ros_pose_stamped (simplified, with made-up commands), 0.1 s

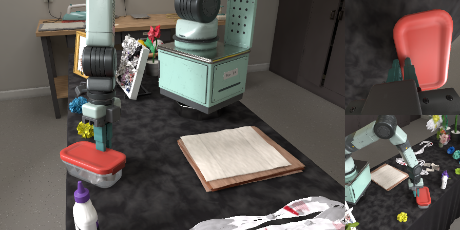R 458 74 68, 9 4 -100, 95 31 9, 11. Camera 798 709 506, -61 -65 -45, -73 68 0
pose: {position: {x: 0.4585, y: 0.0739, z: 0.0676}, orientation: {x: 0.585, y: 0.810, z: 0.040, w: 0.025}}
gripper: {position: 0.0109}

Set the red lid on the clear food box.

pose: {position: {x: 0.4612, y: 0.0740, z: 0.0665}, orientation: {x: 0.585, y: 0.810, z: 0.044, w: 0.030}}
gripper: {position: 0.0003}
